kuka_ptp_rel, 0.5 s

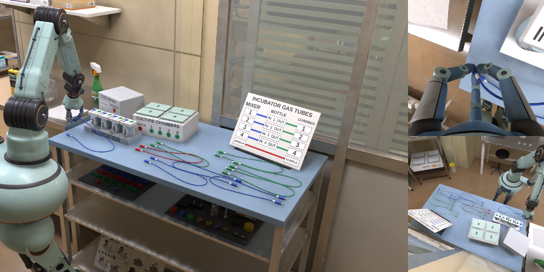R joints -38 29 119 34 16 94, 353 343 74, 8 32 -95, 3 -95 -32, 8, tips 0 -14 145, 9 4 146, -11 6 146. Torso joints 314. Base. Camera -603 -1427 897, 67 62 -42, 69 -72 5

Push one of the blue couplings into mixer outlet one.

PTP_REL {A1 -7.37, A2 0.54, A3 -0.46, A4 13.50, A5 -20.31, A6 8.06}
GRIP(4.9)
SET_thumb({thumb_x 0.0, thumb_y 3.5, thumb_z -1.7})
SET_index({index_x -4.2, index_y -1.5, index_z -3.7})
SET_middle({middle_x 5.2, middle_y -2.5, middle_z -4.7})
